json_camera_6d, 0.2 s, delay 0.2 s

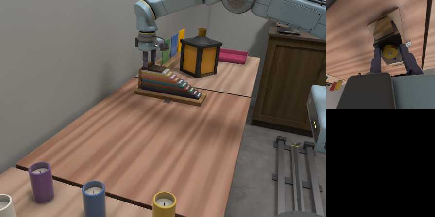R -63 -168 1109, -5 90 43, 55 -34 76, 38. Base. Camera 459, 5 -90 -44
{"arm": {"position": [-0.063, -0.168, 1.109], "rotation": [-0.834, -0.276, 0.477, 0.549, -0.338, 0.764], "gripper": 0.038}, "base": [0.000, 0.000, 0.000]}

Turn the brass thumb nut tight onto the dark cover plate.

{"arm": {"position": [-0.048, -0.167, 1.107], "rotation": [-0.947, 0.094, -0.307, -0.317, -0.427, 0.847], "gripper": 0.038}, "base": [0.000, 0.000, 0.000]}
